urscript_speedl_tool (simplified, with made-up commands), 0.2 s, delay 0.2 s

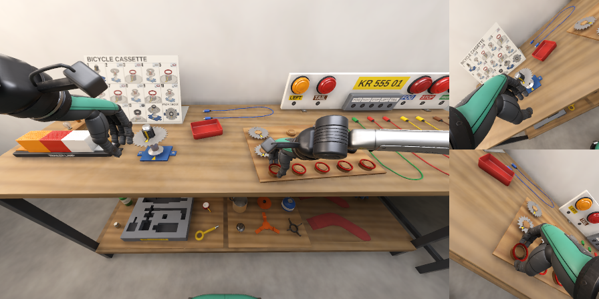R 164 356 316, 0 100 0, -8 0 100, 38, tips 16 19 125, 24 72 125, 7 71 126, -10 41 58, -22 41 53. L -234 218 259, -1 100 2, 0 2 -100, 26, tips 15 -26 124, 21 -68 125, 4 -67 125, -12 -68 122, -28 -70 109. Base. Head 0 33. Camera 1276, 0 67 75, 100 0 0

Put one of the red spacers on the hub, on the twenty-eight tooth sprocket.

right: speedl(in_tool([-0.021, -0.038, -0.143, 0.00, 0.00, 0.00]), a=5)
right: rq_move(194)
right: set_thumb([0.000, 0.000, 0.000])
right: set_index([0.000, 0.000, 0.000])
right: set_middle([0.000, 0.000, 0.000])
right: set_ring([0.000, 0.000, 0.000])
right: set_little([0.000, 0.000, 0.000])
left: speedl(in_tool([0.000, 0.000, 0.000, 0.00, 0.00, 0.00]), a=5)
left: rq_move(186)
left: set_thumb([0.000, 0.000, 0.000])
left: set_index([0.000, 0.000, 0.000])
left: set_middle([0.000, 0.000, 0.000])
left: set_ring([0.000, 0.000, 0.000])
left: set_little([0.000, 0.000, 0.000])
set_base([0.000, 0.000, 0.00])
set_head([0.00, 0.00])
